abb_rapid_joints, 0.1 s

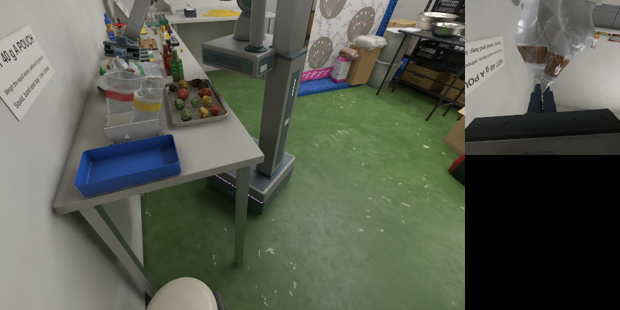R joints -27 76 48 92 63 61 -160, 161 590 1029, -81 57 14, -59 -78 -20, 2. Torso joints 601. Base. Camera -574 931 1236, 46 -59 -66, -78 -62 0
MoveAbsJ [-26.6,75.7,47.6,91.9,62.7,60.8,-159.6], vmax, fine, tool0;
g_MoveTo 1.6;
Set_torso [601.3];
Set_base [0.0,0.0,0.0];

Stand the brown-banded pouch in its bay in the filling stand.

MoveAbsJ [-27.7,74.6,46.2,91.3,62.0,60.4,-156.4], vmax, fine, tool0;
g_MoveTo 41.6;
